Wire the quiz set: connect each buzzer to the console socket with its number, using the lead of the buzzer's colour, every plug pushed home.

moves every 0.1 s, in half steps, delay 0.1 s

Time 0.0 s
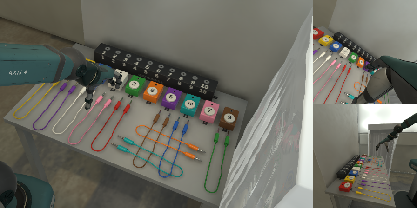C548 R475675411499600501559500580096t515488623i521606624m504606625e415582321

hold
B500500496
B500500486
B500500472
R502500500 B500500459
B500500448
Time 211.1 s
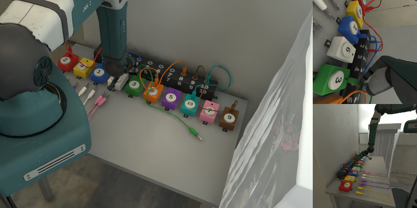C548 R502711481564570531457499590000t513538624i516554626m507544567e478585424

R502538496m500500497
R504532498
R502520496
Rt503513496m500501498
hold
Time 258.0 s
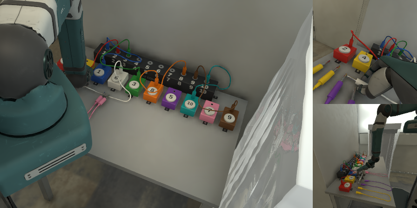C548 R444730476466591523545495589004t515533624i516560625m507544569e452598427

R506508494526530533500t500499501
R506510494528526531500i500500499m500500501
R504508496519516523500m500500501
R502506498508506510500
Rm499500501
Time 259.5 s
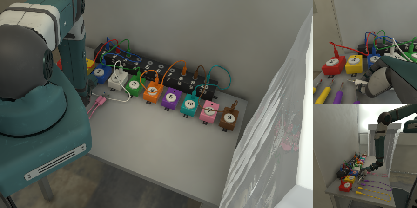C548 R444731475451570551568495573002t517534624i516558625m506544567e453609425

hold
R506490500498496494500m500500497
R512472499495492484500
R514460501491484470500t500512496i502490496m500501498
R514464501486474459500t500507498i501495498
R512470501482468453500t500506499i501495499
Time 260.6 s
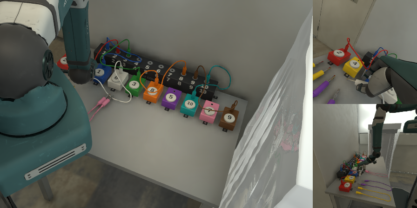C548 R452719474484596521527484595003t516534624i516559626m506545563e456586428

R522416505500472466500
R524412507504466460500t500508498i501492497
R529412515504462454500t500510497i501490496
R533414520502462452500t501511496i502489496
R535422522502470460500t501512496i502489496
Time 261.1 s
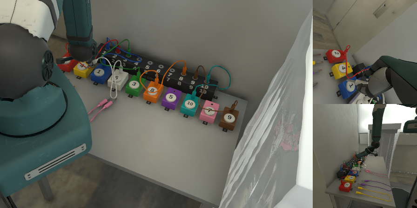C548 R459698476514597521491480598003t516534624i516559625m506545563e458564425

R533432520502480470500t500507498i501494498
R523454515501488480500t500506498i500495498
hold
R504496502
hold
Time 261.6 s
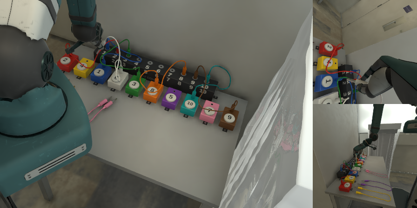C548 R466683480533591526469484594003t516534624i516559625m506545563e459552421

hold
hold
R532500496500504496500
R568500493500508492500
R595498487501508486500
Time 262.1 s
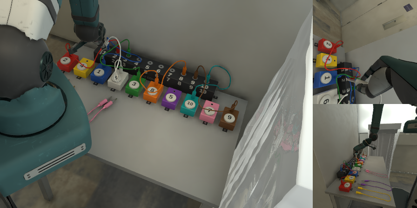C548 R471682480535590526471485594003t517534624i516559625m506545563e461552421

R614498488501506480500
R622500496501504476500
R623502510499502474500t501507498i501492498
R620504530497500472500t501509497i502491497
R613510548497496472500t501511497i502489497
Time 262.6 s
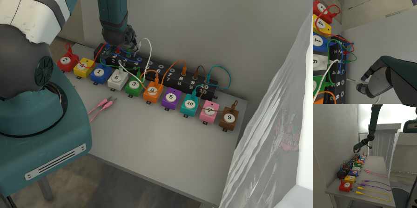C548 R502682481554581524472490596003t517534624i516559625m506545563e476555419

R599528561497496476500t501512496i502488496
R583548564497496480500t501514495i502486495
R554568543499496486500
R525580523500498492500t501514495i502485494
R506572508500498496500
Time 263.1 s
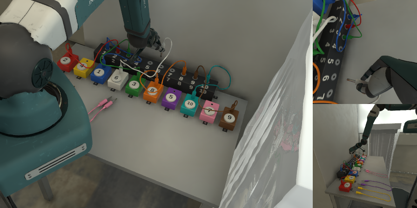C548 R524694494566571524468498595002t517535623i516559625m506545563e485573420

R498552502
R496530500
Rt501512496i502488496
Rt500507498i501493498
Rt500505499i501494499
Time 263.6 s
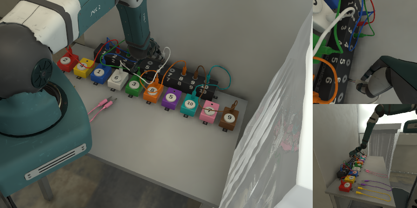C548 R525704495567570524467498595002t517535624i516559625m506545563e486585421

Ri501494498
hold
R500502500
R500506500500498498500
R500510500500498496500
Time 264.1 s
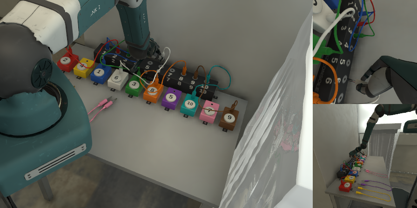C548 R524704495567570524467498594003t517534624i516559625m506545563e486585421

R500512500
R500512500
R500512500
R500508500
hold
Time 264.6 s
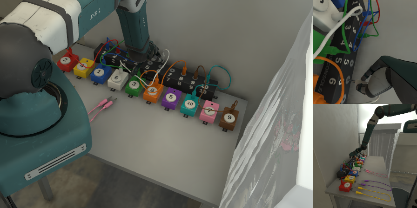C548 R524707495568569525466499594003t517534624i516559625m506545563e486589421

hold
R498504500500498498500
R498506500t500510497i501491497m500500501
R498510500
R500512500t501511497
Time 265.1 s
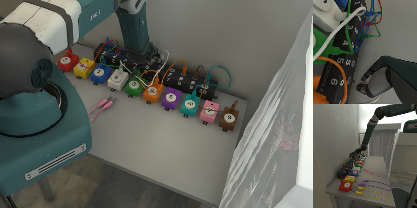C548 R524708495568569525466499594003t517534624i516559625m506545563e486590421

R500514500i501490497
R500514498498500500500t502511496i502489496m500500499
R500512498t502514495i502486495
R500508500t503516494i503484494
Rt503518494i503482493
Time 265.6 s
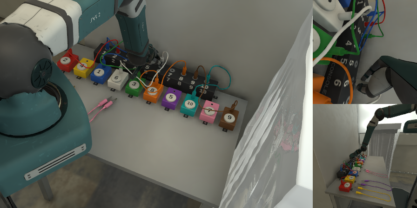C548 R524711495568569525465500594002t516535624i516559625m506545562e486593421

Rt503520493i503480492
Rt503516494i503484494
Rt501505498i501494498
R500500500t500499500i500501500
Rt500497500i500503500
Rt500498500
hold
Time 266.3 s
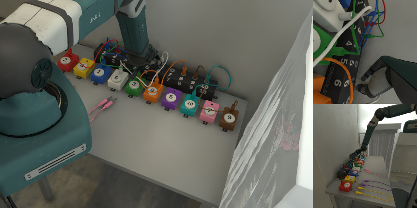C548 R524711495568569525465500594005t516533624i516561625m506545562e486593421

R500498500
R502486500500502502500t500499500i500501500m500500502
R502474500m500499507
R504468498498502504500t499498500m500499505
R504470498498502504500i499501500m500497505
R502482500m500498504
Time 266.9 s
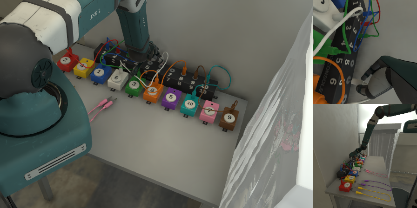C548 R525706495567570524467500594007t516532624i516563625m506544567e486588421

R502494500m500499504
hold
Rt500500501m500501502
Rm500501502
hold
Rt500505500i500496500m500501502
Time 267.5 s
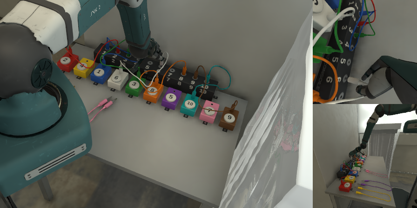C548 R525704495567571523467500594008t515531625i515564625m506543573e486585421

Rt500506500
Ri501496500
Rt500505500i501495500
Rt500505500
Rt500505500i500496500
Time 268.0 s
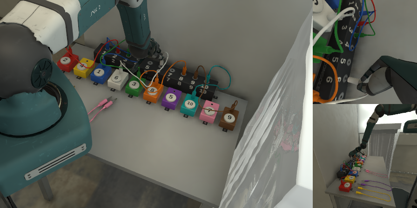C548 R525704495567571523467500594000t515537625i516558625m507543574e486585421

Rt500501500i500499500
Rt501505498i501494498m500500499
Rt501510496i502489496m500500497
Rt501515495i502486495
Rm500500497
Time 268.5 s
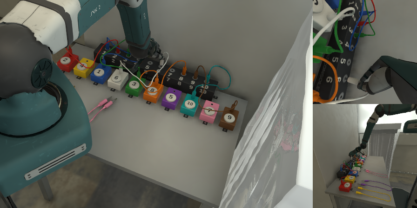C548 R525704495567571523467500594000t515539624i516556625m507544572e486585421

Rm500500497
R500504500m500500497
R500512500t501510497i502491497m500500497
R502518498t501506498i501494498m500500497
R502526498t502508498i501492498m500500497
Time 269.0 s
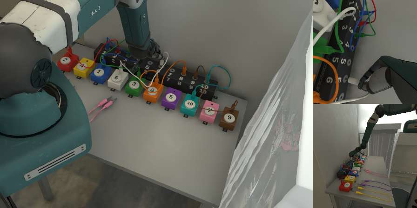C548 R525705495567570524467499594000t514540625i516556625m507544568e486586421

R500532498t503509497i502491497m500500497
R500536496t504510497i502490497m500500497
R502540496t503508498i501493498m500501499
R502536496m500500501
R502522500t503509497i501492497m500500502
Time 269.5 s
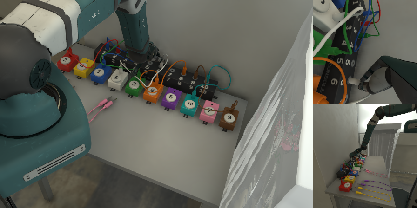C548 R525709495567570524467499594000t512539625i516556626m507544564e486590421

Rt503509498i501493498m500500502
R502518498m500500502
hold
hold
R502510498t503507498i501494498m500500501
R502502498t503500499i500500499m500500502
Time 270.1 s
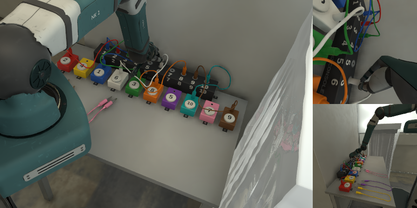C548 R524708495567570524467499594000t512539625i516556626m507544567e486590421

R502502500t503492499i500506499m499501504
R500500498t502489500i499509500
R488486493t502489500i499509500m500500502
R473470487500498500500t500494500i499507500m500500502
R461454476500496500500i499502500
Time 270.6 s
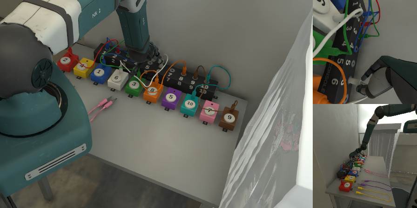C548 R523707494567571524467500594010t515530625i515564625m506545571e486588421

R452444462500494500500
R451440440i500499500m500499501
R450442422500498500500
R440458415500496502500m500499501
R430480413502494502500
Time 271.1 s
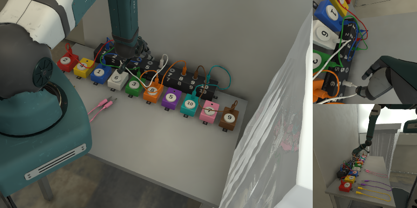C548 R511693482565571527463499593012t515528624i515566625m506544573e482568421

R420502420502490500500
R412518426502488500500
R408526428502486502500
R406526429502484502500
R406528429502482500500
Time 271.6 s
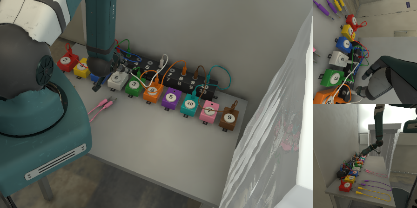C548 R489693461562571534455497589012t515528624i515566625m506544574e473566423

R411536432502482502500
R425556444502484502500
R444578459500488502500
R469584478500492502500
R486580491
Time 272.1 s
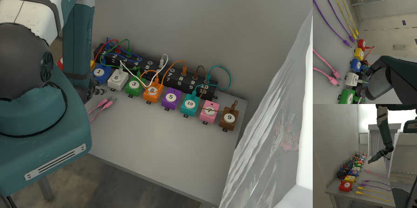C548 R468706445555571544442495581012t515528624i515566625m506544574e461583428

R496564498
R498546500
R498524500500500500500
hold
hold
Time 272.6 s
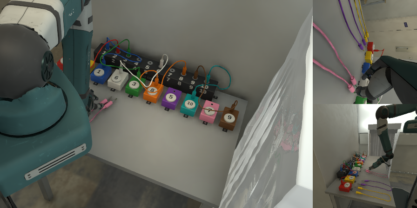C548 R466721444555571545441495581012t515528624i515566625m506544574e460599427

R500500500
R502502502
R516510507500504500500t501504499i501496499
R531518514500508500500t500502500i500498500
R537528518500510500500t501505499i501496499
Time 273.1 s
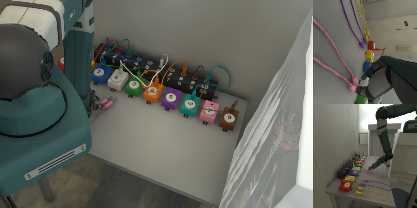C548 R468723445556571544443495582010t515529624i516564625m506544574e461599427

R533536516500508500500t501510498i501491498m500500497
R520536509t500498500i500502500m500500501
R508530504t500502500i500498500m500500499
R502518500500500500500t499494502i499505502m500500502
Rt500500501i500502501
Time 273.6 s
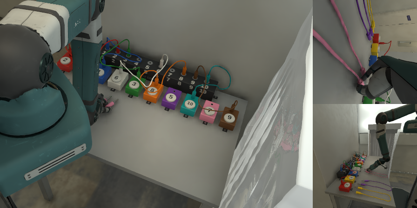C548 R474731448558570541447494584005t515532624i516560624m506543573e465606425

Rt500505499i500498500m500500499
Ri501496499m500500497
Rt501506498
R502506498t501510497i501492497m500500497
Rt501514496i502488496m500500497
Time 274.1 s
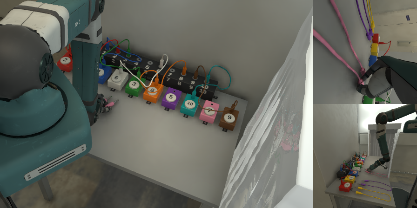C548 R474731448558570541447494585003t515533624i516559624m506544571e465607425

Rt501514496m500500497
Ri502488496m500500497
Ri502487496m500500497
Rm500500497
Rt501510497i502490497
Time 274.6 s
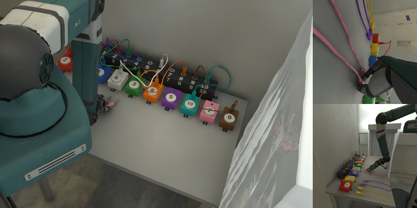C548 R474731448558570541447494585002t515535624i516559625m507544567e465607424

Rt501503499i501497499m500500501
Rt500499500i500501500m500500502
Rt500498500i500502500
Rt500499500
hold
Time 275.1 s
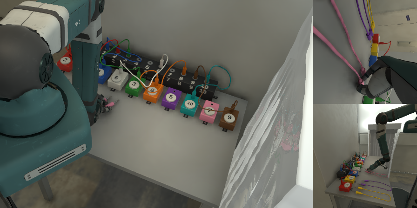C548 R474731448558570541447494584005t515533624i516560625m507544567e465607425

Ri500501500
hold
Rt502500500
hold
Rt503500500
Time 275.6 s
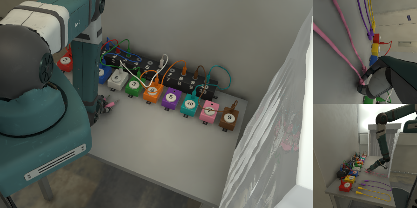C548 R474731448558571541447495584005t513533623i516562625m507544568e465607424

hold
Rt503499500i500499499
hold
Rt504499500
R500504500t503497501i500503500m500500507
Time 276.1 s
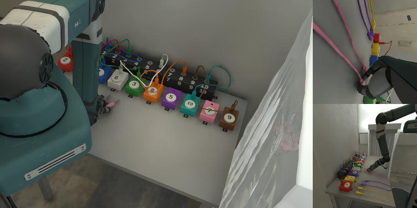C548 R474731448558570541447495584005t514533623i516561624m507544568e465607424

Rt502501500i500499500m500500506
Rt502505499i501495499m500500501
Rt502510497i501489497m500500497
Rt503512497i502488497
R498502500m500500497
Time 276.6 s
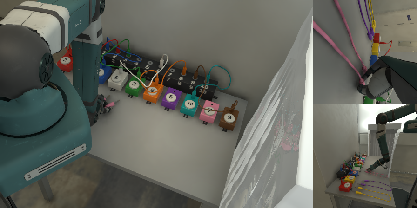C548 R474731448558570541447495585002t513535623i516560624m507544570e465607424

Rt503512497i502489497m500500497
Rt503513496i502488496m500500497
Rm500500497
hold
R500488500m500500497
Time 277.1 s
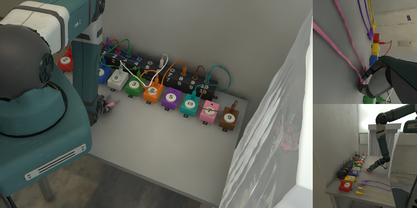C548 R474731448558570541447495584002t514535623i516560624m507544566e465607424

R500468498
R504440496500504504500t502511497i501490497m500501498
R509420488501512512500t501506499i500495499
R524416469503522520500t501505499
R541424444503532526500t501506498i501493498
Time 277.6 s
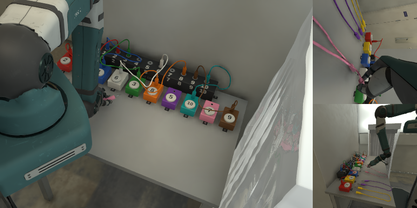C548 R475717446556574538452491587003t515535623i515561625m507545563e467596426

R563442429505546530500t501508498i502491497
R582464424508556534500t501510497i502489496
R596480427512564535500t501511496i502488496
R605488431514568535500t501513495i502487495
R607490435518570535500
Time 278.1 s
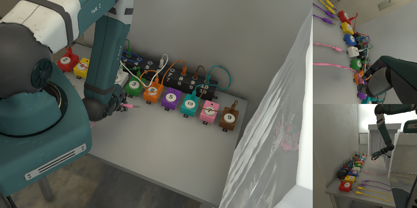C548 R494706427544588519503477597002t515536623i516560625m507545563e486584421

R607492437520570535500t501514495i502486495
R605496439522568535500
R603496439524568533500
R601496439528568531500
R599496437529566529500
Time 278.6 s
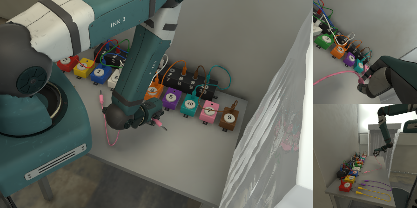C548 R520705411523596516567472569002t514536623i516560624m507545563e512580403

R601494443529564527500
R604492451529560525500
R601486477531552522500
R599478511531544522500
R588472544531534522500
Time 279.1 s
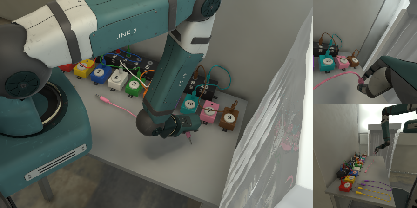C548 R546702403512593535597481516002t514536623i516560624m507545563e525574384

R572470569531526520500
R562468585531522520500
R561468593529520523500
R559470597527518521500
R555474599525516519500
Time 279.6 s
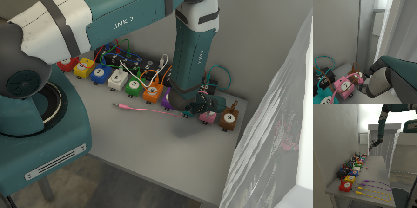C548 R564694425505582558600501491002t514536623i516560624m507545563e522566387

R551492598521514519500
R547516594519512517500
R532544571515508511500
R518568539508504506500
R507570514
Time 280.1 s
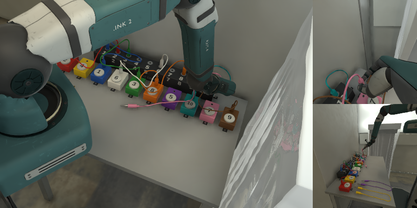C548 R575698449501571570597518481002t514536623i516560624m507545563e519574394

R502558500
R502538496
Rt501511497i502489497
Rt500506498i501494498
Rt500504499i501495499
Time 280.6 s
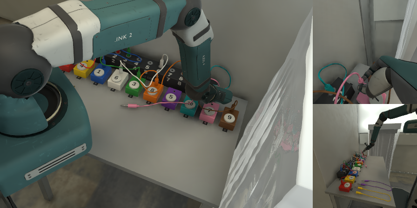C548 R576708450501571571596518481002t514536623i516560625m507545563e519587395

hold
hold
Rt501506498
hold
R498502500502500500500
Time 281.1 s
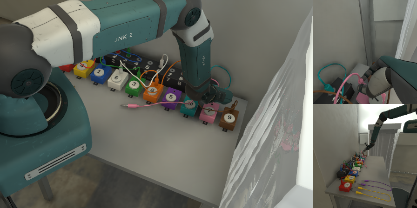C548 R576708450501571571596518481003t514535623i516560625m507545563e519587395

R498504498506500492500
R498508498509498484500
R498512498
R498512500i501493498
R500512500502500498500t501505499
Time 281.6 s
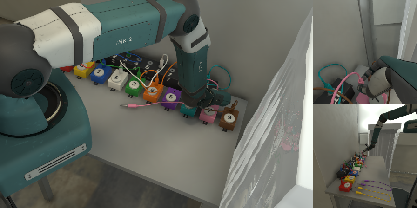C548 R576710450505567574598512482003t514535623i516561625m507545563e519591395

R500512500i501494498
R500508500500500500500
hold
hold
hold
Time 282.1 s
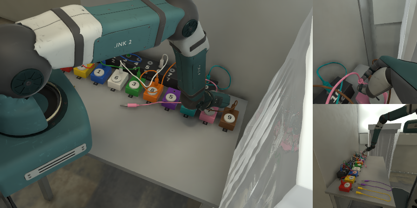C548 R576712450506567574598511482003t514535624i516560625m507545563e519594395

R500500498502502500500t501508498i501493498
R500502498504502502500t501510497i501491497
R500508498502502502500
R500512500
R500512500
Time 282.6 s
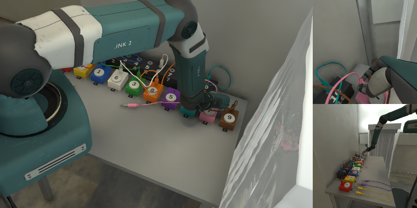C548 R576713450506566575597512481002t514535624i516560625m507545563e519595395

R500514500t501511497i501490497
Rt501513496i502487496
Rt501516495i502485495
Rt501518493i503483493
Rt502520492i503481492
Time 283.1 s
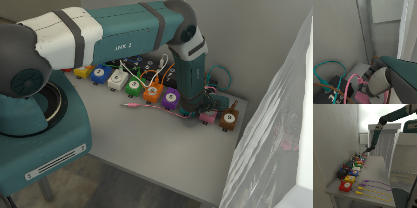C548 R576715450506566575597512481002t514536624i516559625m507545563e518597394

Rt502522491i503479491
R500502500
Rt502515495i503486495
Rt500504499i501497499
R500502500t500498500i501502500
hold
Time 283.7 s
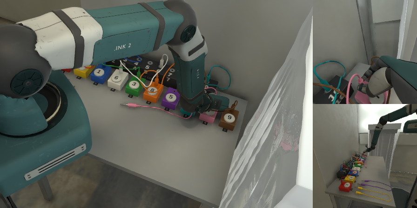C548 R576715450506566575597512481002t514535624i516560625m507545563e518597394

Ri500501500
hold
R500496500500498498500
R500488500496494492500
R502480502491490488500
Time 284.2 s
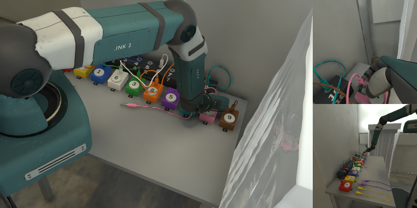C548 R576715450506566575598511482005t514534624i516562625m507545563e518597394

R500478502489488487500
R500480502491490486500
R500488502496494492500t500499500i500499500m500500501
Rt501498500i499500500m500499505
Rt501497500i499501500m499500505
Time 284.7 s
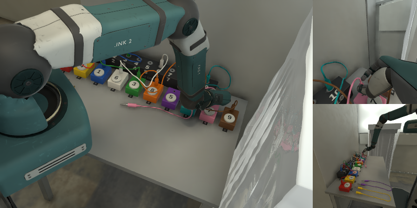C548 R576710450507571571599500490005t514533624i516561625m507545563e519593395

Rm499500504
Rt501503501i500497501m499500508
hold
Ri500495500
Rt500505500i501493500
